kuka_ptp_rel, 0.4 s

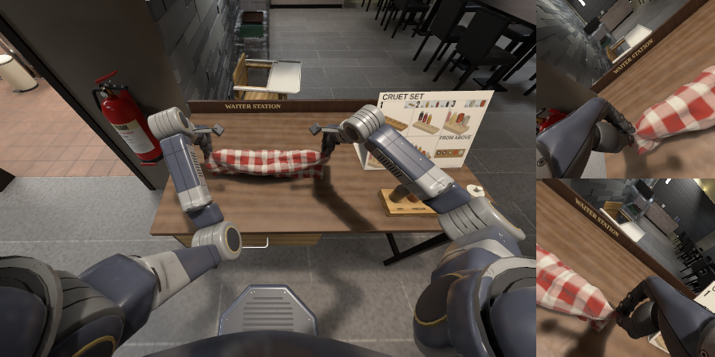R joints 46 64 -76 91 41 -73 39, 584 -206 951, 0 0 -100, 100 0 0, 0, tips 15 33 124, 24 46 124, 6 47 125, -10 43 56, -22 42 51. L joints -25 41 39 92 -16 -88 -20, 581 213 951, 0 0 -100, -100 0 0, 0, tips 15 -39 125, 24 -48 125, 5 -49 125, -10 -42 56, -22 -42 51. Torso joints 600. Base. Head 0 54. Camera 107 -1 1451, 58 0 -81, 0 -100 0

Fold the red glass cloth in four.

R: PTP_REL {A1 4.63, A2 -4.08, A3 -3.05, A4 6.35, A5 -3.56, A6 -0.81, A7 1.45}
L: PTP_REL {A1 -2.73, A2 -6.44, A3 1.51, A4 6.32, A5 2.76, A6 -0.54, A7 0.80}
